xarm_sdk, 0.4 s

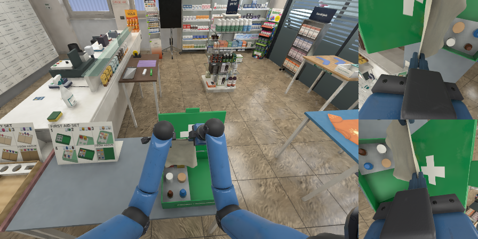R 585 -108 1148, 48 26 -83, 86 0 50, 4. L 584 21 1147, 50 0 -87, -87 0 -50, 6. Base. Camera 114 -8 1727, 73 -6 -68, -8 -100 0
right.set_servo_cartesian([584.9, -108.2, 1148.3, 148.9, -13.2, 97.9])
right.set_gripper_position(37)
left.set_servo_cartesian([584.3, 20.9, 1147.4, -150.0, 0.0, -89.7])
left.set_gripper_position(56)
base.move(0.0, 0.0, 0.0)

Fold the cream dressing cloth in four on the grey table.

right.set_servo_cartesian([584.9, -108.2, 1148.2, 149.0, -12.9, 97.5])
right.set_gripper_position(50)
left.set_servo_cartesian([584.2, 22.6, 1148.0, -150.0, 0.1, -90.0])
left.set_gripper_position(52)
base.move(6.7, -87.1, 0.1)
